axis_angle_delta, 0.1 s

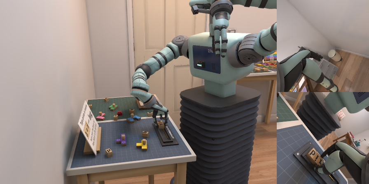R 418 41 31, 3 10 -99, -93 36 0, 17, tips 13 18 104, 13 57 106, 6 37 53. L 435 352 407, 0 1 -100, -64 -77 -1, 81, tips 13 10 103, 18 -89 104, 3 -90 105. Base. Camera 954 801 497, -46 -83 -31, -87 49 -4

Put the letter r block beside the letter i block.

right position: 0.0 0.1 0.6; gripper: 2.5; thumb: 0.0 -0.7 0.0; index: 0.0 0.9 0.0; middle: 0.0 -0.1 0.3
left position: 0.0 0.0 0.0
base: 0.0 0.0 0.0
